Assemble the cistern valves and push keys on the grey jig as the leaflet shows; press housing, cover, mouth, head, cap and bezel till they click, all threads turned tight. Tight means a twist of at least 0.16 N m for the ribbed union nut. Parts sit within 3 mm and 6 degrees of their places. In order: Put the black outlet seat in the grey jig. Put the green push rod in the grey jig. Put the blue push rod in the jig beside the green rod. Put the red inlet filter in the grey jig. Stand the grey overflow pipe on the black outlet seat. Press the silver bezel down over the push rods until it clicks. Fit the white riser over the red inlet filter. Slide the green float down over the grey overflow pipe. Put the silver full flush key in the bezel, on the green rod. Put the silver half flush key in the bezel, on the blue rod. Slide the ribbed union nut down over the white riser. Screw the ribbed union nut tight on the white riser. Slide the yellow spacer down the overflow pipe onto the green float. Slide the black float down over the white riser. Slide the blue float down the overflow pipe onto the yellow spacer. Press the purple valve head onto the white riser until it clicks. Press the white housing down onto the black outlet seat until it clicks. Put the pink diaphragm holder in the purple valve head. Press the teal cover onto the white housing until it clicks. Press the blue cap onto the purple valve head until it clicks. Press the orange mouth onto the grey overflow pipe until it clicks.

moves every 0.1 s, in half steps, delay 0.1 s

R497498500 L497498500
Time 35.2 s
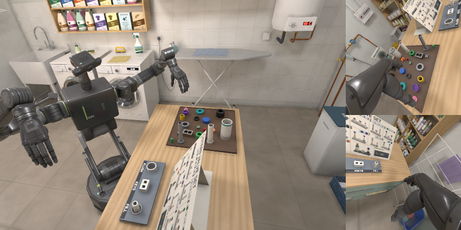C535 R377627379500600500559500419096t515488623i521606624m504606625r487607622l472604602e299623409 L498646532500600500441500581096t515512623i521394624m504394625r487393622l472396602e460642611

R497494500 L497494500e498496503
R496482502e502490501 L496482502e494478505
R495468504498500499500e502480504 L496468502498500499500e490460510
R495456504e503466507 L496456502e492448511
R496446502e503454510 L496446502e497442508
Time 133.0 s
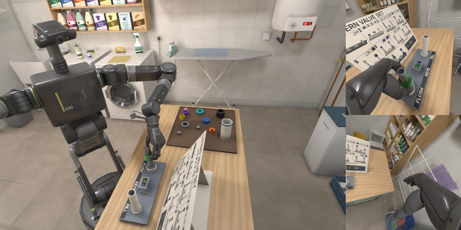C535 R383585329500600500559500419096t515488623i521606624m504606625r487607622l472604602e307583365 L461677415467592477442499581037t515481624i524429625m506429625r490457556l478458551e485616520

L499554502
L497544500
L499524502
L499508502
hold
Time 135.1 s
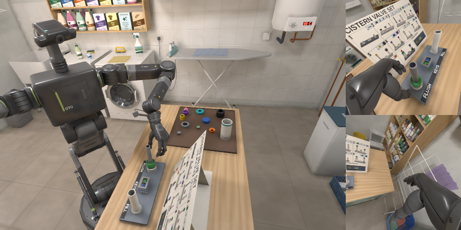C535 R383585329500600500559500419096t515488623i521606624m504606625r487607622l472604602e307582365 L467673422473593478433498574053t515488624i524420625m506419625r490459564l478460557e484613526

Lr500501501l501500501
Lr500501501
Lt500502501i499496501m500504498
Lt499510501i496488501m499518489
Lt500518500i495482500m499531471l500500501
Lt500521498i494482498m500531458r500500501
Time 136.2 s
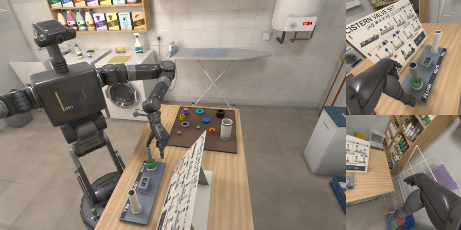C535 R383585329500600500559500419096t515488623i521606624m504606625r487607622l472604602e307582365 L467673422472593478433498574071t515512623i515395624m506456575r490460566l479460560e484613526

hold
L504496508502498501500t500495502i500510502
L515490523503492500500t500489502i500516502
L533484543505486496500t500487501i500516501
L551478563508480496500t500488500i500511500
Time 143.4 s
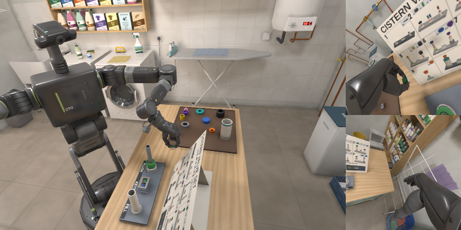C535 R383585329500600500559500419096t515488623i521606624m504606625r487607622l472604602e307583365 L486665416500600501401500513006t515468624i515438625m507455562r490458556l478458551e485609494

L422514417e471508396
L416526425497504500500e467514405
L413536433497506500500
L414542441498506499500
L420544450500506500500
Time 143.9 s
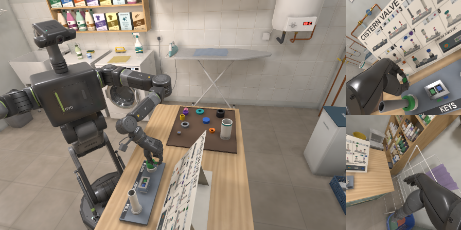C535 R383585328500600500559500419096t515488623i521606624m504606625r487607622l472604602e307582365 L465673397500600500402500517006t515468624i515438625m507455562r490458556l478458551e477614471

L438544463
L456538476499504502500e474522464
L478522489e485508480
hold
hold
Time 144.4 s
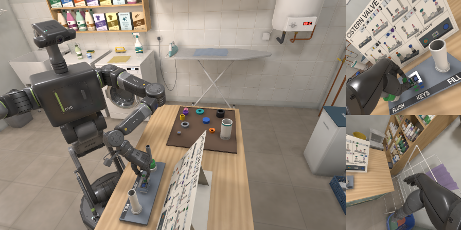C535 R383585328500600500559500419096t515488623i521606624m504606625r487607622l472604602e307582365 L455680390499600501402499520006t515468624i515438625m507455562r490458556l478458551e471618462

hold
L500498503
hold
hold
L503500507
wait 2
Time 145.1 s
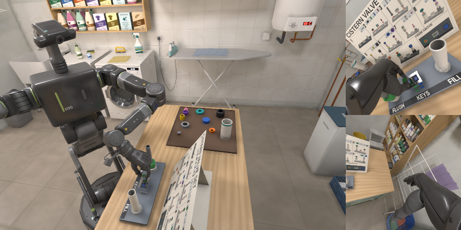C535 R383585328500600500559500419096t515488623i521606624m504606625r487607622l472604602e307582365 L455681391499600500402499520006t515468624i515438625m507455562r490458556l478458551e471618463

hold
hold
L501508498513504495500
L499518494526506491500
L497518493523506492500
L497512498512502496500
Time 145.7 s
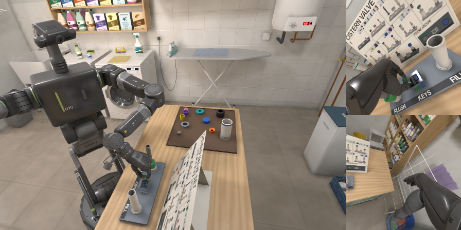C535 R383585329500600500559500419096t515488623i521606624m504606625r487607622l472604602e307582365 L456683390503599511403500523006t515468624i515438625m507455562r490458556l478458551e467619458

L499506502500500500500
L500502503492500501500
L503502507480500503500
L502502511474500506500
L503500510479500505500
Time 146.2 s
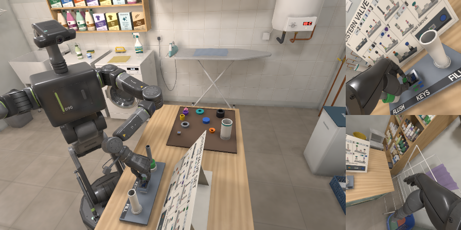C535 R383585329500600500559500419096t515488623i521606624m504606625r487607622l472604602e307582365 L455685390502600506403501523006t515468624i515438625m507455562r490458556l478458551e470620461

hold
hold
hold
Lt501495499i501505499
Lt501500500i500501500
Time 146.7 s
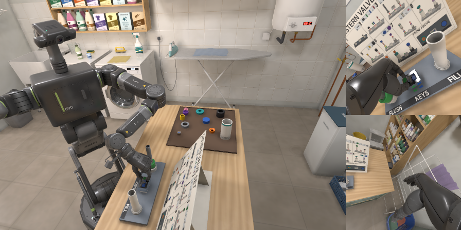C535 R383585328500600500559500419096t515488623i521606624m504606625r487607622l472604602e307582365 L456685390501600499403501523006t515468624i515438625m507455562r490458556l478458551e471621463

Lt500501500i500499500
L500494503t500502500i500499500
L499478504500504500500t500502500i500498500
L498454506500510500500t500502500i500497500
L497426518500520500500t500504500i500496500m500501504r500500503l500501501e523454526
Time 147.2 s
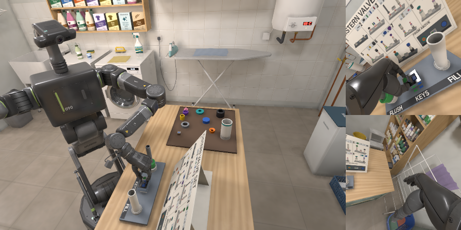C535 R383586328500600500559500419096t515488623i521606624m504606625r487607622l472604602e307582365 L456683391501600500403501525010t516471624i515436626m507455562r490458556l478458551e472619464

L497408532500528500500r500501504l501502505e533440543
L500400549500532500500m500500506r500503504l500501504
L504404560500534500500m500500504r500501505l500501503
L512410570500536500500m500500502l500500502
L521422581502538501500m500500502r500500504
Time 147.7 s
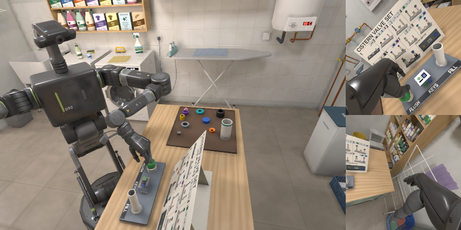C535 R383585329500600500559500419096t515488623i521606624m504606625r487607622l472604602e307582365 L456660401501600499413502548015t515474624i515432626m507456569r490460562l478460556e481605480

L532440589502540501500m500500502r500500502l501500502
L540458595502540501500r500500502e527484645
L548478598500538500500m500500502l500500502e513498654
L552492599500538500500m500500502r500500501e499508659
L557508599502536501500l500500501e484520663
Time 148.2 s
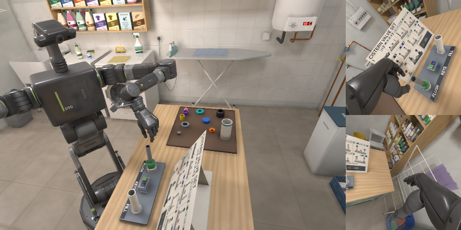C535 R383585329500600500559500419096t515488623i521606624m504606625r487607622l472604602e307582365 L465649423501600499434501575015t515474624i515432626m507456571r490460565l478460559e486603517

L558514595502536501500m499500502e469520654
L558526595500536500500e456520645
L554532593500536500500m500500502
L551538593500534500500m500500501
L548542591500534500500
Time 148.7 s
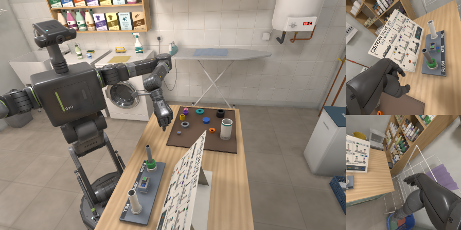C535 R383585329500600500559500419096t515488623i521606624m504606625r487607622l472604602e307582365 L479655447500600499460501592015t515474624i515432626m506456574r490460566l478460559e474607551

L548548588501534498500
L546554587501536498500
L543560585500536500500
L541562581500536500500e471506534
L535566574501536498500e483508520
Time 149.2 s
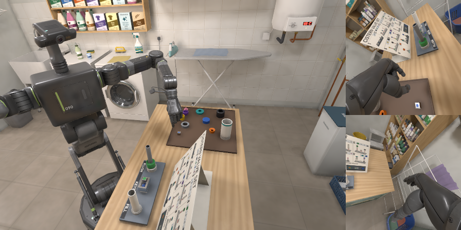C535 R383585329500600500559500419096t515488623i521606624m504606625r487607622l472604602e307583365 L491669469500600499489501599015t515474624i515432626m506456574r490460566l478460559e463608566

L531570566501536498500e494506508
L522562548501530498500e504502498
L512550528500522500500e511502491
L502528511500514500500e510502490
Le505500493
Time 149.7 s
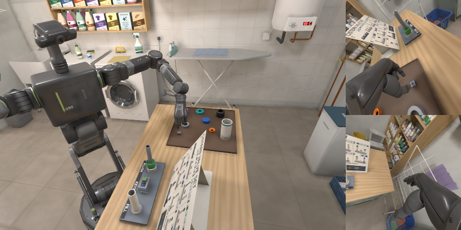C535 R383585329500600500559500419096t515488623i521606624m504606625r487607622l472604602e307583365 L497684482500600499513501599015t515474624i515432626m506456574r490460566l478460559e463609566

hold
L498496499
hold
L498506499
L498518496501500498500
L496532495
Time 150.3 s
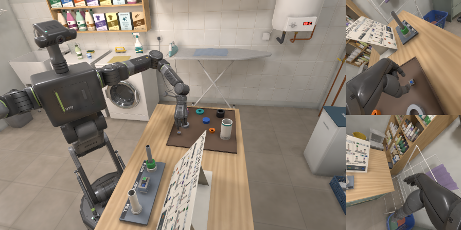C535 R383585329500600500559500419096t515488623i521606624m504606625r487607622l472604602e307583365 L497686482500600500515500599015t515474624i515432626m506456574r490460566l478460559e464609565

L498542496
L498542499
L498534499
L498520499
hold
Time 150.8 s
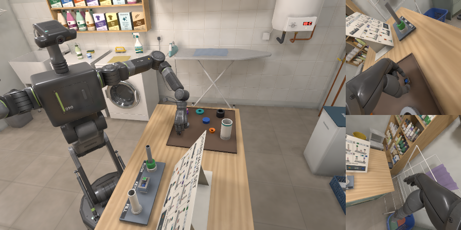C535 R383585329500600500559500419096t515488623i521606624m504606625r487607622l472604602e307583365 L497695482500600500515500599015t515474624i515432626m506456574r490460566l478460559e467609561

hold
L497498500
hold
Lt500497500i500504500
Lt500495500i500506500
Li500506500
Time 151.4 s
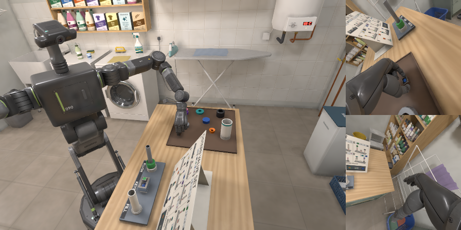C535 R383585329500600500559500419096t515488623i521606624m504606625r487607622l472604602e307583365 L497696482501600500515500599011t516472624i516435626m506456574r490460566l478460559e467609561

Lt499496500i500507500
Lt499496500i500507500
Lt500498499i500504498
Lt501493498i501507497m500500498r500500498l501500499
Lt502489496i502510496m500500497r500500497l501500497
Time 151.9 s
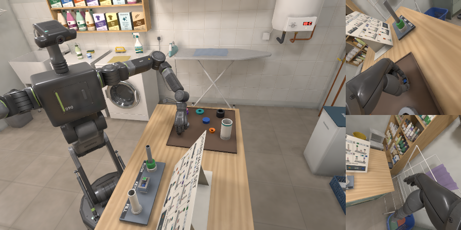C535 R383585329500600500559500419096t515488623i521606624m504606625r487607622l472604602e307583365 L497696482501600500515500599007t515471624i516440625m506456574r490460565l478460559e467609561

L498494499i501509497
L498474496502496501500t501489497i501510497m500500497r500500497l501500498
L497452490502490501500m500500497r500500497l501500498
L489434467500478500500m500500497l500500498
L482426443500468500500i502510497m500500497r500500497l500500498
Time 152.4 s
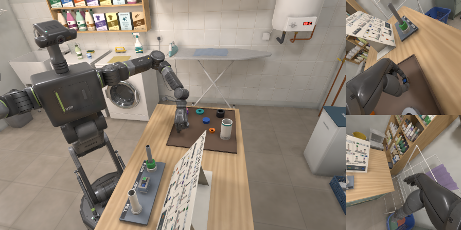C535 R384585329500600500559500419096t515488623i521606624m504606625r487607622l472604602e307583365 L496688479500600500507500600006t515469624i515440625m506456569r490460561l479460555e465608564

L476428417500462500500
L475438404500460500500m500500497r500499497l500499498
L475448394500458500500
L477452391500458500500m500500497l500499498
L481456388500460500500m500500497r500499498e556502415
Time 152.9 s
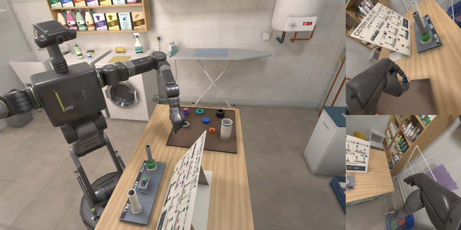C535 R383585329500600500559500419096t515488623i521606624m504606625r487607622l472604602e307583365 L491674456500600501474499597006t515469624i516440626m506456565r490459557l478459552e473609554

L481460388500460500500e555496402
L480466390498458499500e550490388
L477472391498458499500m500499499r499498499l500499499
L473476393500458500500
L466482392500458500500
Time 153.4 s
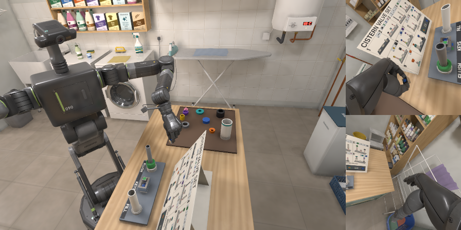C535 R383585329500600500559500419096t515488623i521606624m504606625r487607622l472604602e307582365 L486666428499600501442499582007t515469624i516440626m506455562r490457556l478458551e484607526

L458488394500458500500
L450496398498458499500
L440504405498460499500e487500356
L430510408498460499500
L424518414501460498500
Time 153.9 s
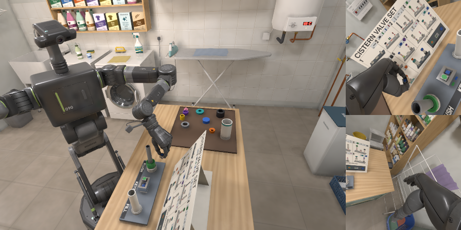C535 R383586329500600500559500419096t515488623i521606624m504606625r487607622l472604602e307583365 L473666402499600500417499556007t515469624i516440626m506455562r490457555l478458550e484608489

L421528422500460500500
L421540432500460500500e441526377
L427548443498462499500
L448550463498468499500t502490498i501510497
L470548481500476500500
